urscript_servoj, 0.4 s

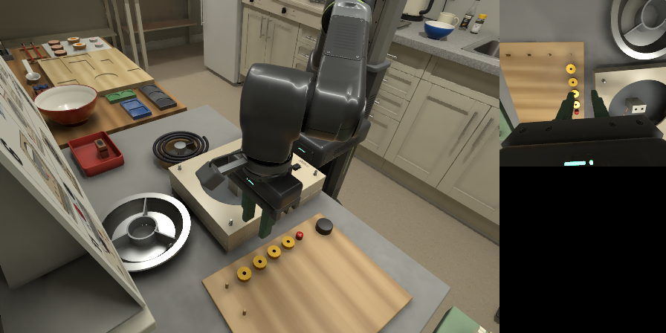R joints -34 47 57 0 76 35, 609 297 961, 0 0 -100, -1 -100 0, 32. Torso joints 415. Base. Camera 841 507 1345, -53 -55 -65, -76 65 8
servoj([-0.6010, 0.8286, 0.9903, -0.0005, 1.3258, 0.6154])
rq_move(181)
set_torso([0.415])
set_base([0.000, 0.000, 0.0000])

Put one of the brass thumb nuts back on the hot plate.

servoj([-0.5967, 0.9783, 0.8356, -0.0006, 1.3254, 0.6109])
set_base([0.000, 0.000, 0.0003])
